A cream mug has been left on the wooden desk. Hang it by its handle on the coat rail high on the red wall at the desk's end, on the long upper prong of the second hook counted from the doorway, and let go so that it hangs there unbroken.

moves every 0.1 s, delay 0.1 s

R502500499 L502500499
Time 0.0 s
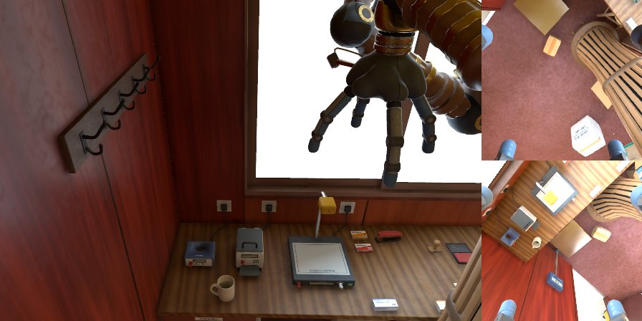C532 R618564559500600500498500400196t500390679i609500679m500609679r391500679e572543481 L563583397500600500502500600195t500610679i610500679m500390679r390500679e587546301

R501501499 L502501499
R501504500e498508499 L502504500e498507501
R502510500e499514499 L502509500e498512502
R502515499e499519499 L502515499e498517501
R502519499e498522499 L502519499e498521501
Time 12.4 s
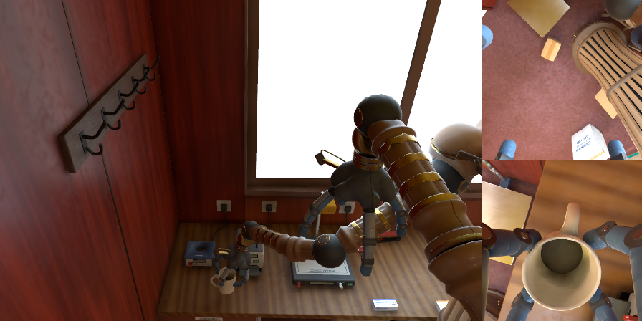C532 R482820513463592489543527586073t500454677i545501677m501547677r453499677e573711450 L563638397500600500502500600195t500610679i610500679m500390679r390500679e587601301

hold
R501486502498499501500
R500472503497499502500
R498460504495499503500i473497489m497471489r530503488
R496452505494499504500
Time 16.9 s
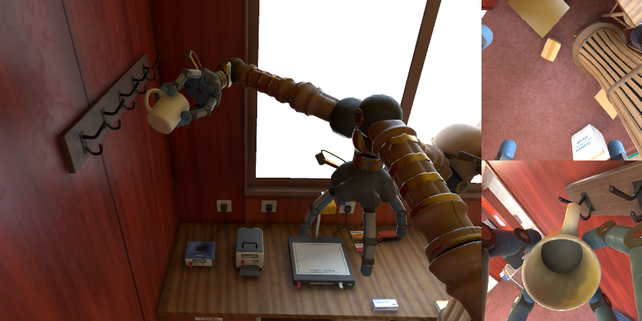C532 R451592471441510420488597521073t500454677i545500677m501547677r453500677e574597461 L563638397500600500502500600195t500610679i610500679m500390679r390500679e587601301

R475495504
R481495503t500519492m493471488r530506487
R492496502
hold
R504499500
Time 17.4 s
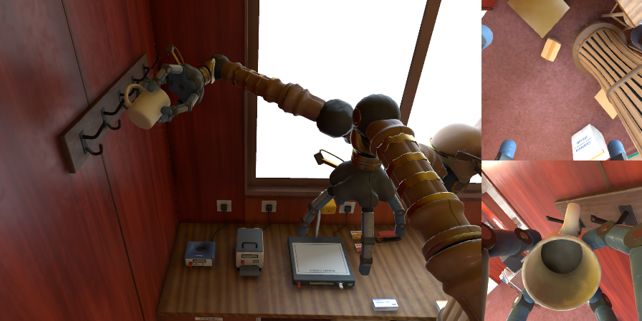C532 R440590472441510420488597521073t500455677i545501677m501547677r453500677e569603473 L563638397500600500502500600195t500610679i610500679m500390679r390500679e587601301

hold
R502500500499500501500
R501500501
R498501502
R494503501499502500500
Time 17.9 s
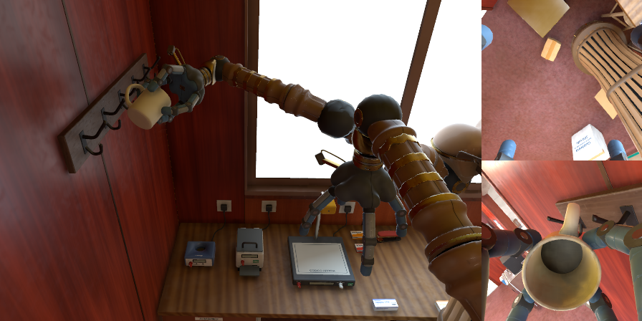C532 R440590471441508420487597520073t500455677i545501677m501547677r453500677e569603472 L563638397500600500502500600195t500610679i610500679m500390679r390500679e587601301

R492504500
R492504499499502501500
R491505500499502501500i474494489r531506487
R492507499499502500500
R493509500
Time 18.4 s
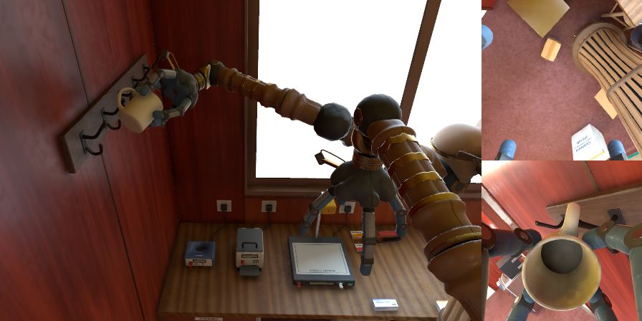C532 R433594471438508422488597519073t500455677i545501677m501547677r453500677e567607475 L563638397500600500502500600195t500610679i610500679m500390679r390500679e587601301

R493509500
R494509501
R495510500
R496511499
R497511498
